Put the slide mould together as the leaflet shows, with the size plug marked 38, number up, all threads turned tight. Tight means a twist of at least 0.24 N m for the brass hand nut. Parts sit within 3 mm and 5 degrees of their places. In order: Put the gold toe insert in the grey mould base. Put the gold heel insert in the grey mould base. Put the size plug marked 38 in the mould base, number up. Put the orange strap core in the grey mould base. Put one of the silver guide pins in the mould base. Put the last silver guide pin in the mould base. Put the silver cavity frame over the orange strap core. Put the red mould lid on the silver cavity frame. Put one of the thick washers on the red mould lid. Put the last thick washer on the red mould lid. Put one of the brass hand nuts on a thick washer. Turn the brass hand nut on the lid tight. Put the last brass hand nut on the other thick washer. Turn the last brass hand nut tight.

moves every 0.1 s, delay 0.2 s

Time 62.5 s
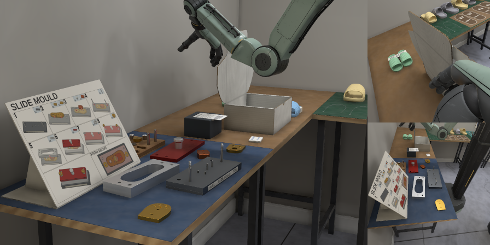C513 R513554777456573553590529533115t519487648i527625649m505626650r484626645e571550691

hold
R499504490500498500500
R497510475500494499500
R495515463500491498500
R494518456500488498500
R494520454500485498500
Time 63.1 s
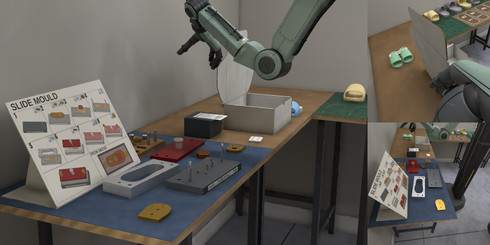C513 R512558767453573549587528541115t519487648i527625649m505626650r484626645e575554684

R494520455499483498500
R494518457499482498500
R494517459500482498500
R494517460500482498500
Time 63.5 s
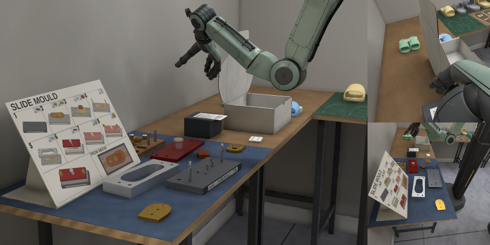C513 R509566746445575536575525561115t519487648i527625649m505626650r484626645e587560673

R494517461500482497500
R494516463500482497500
R494516463500482498500
R494516463501482498500
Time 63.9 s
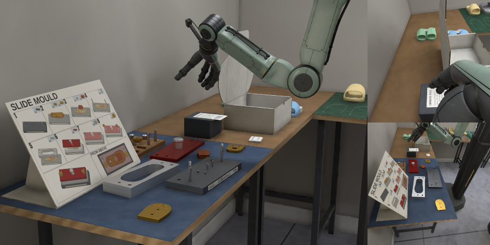C513 R506574728441578522557521579115t519487648i527625649m505626650r484626645e599563666

R495516463501482498500
R494516462501482498500
R494517460501482498500
R493518459501482499500
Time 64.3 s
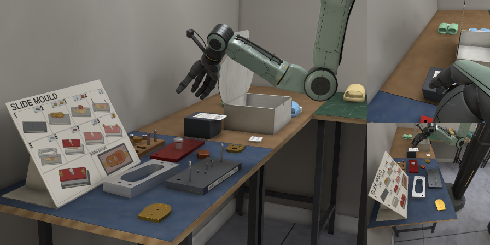C513 R504581711440580507534518592115t519487648i527625649m505626650r484626645e609564662

R493519457501482499500
R493519455501483499500
R492519453501484499500
R492518457500487499500
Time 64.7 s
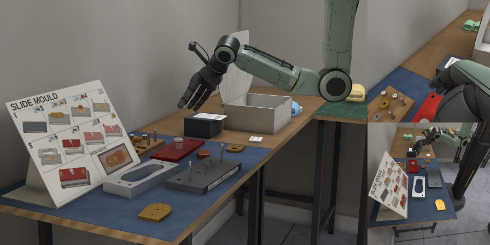C513 R501588694441581495512515598115t519487648i527625649m505626650r484626645e616565661

R493516463500490499500
R496511475500494499500
hold
R500500499
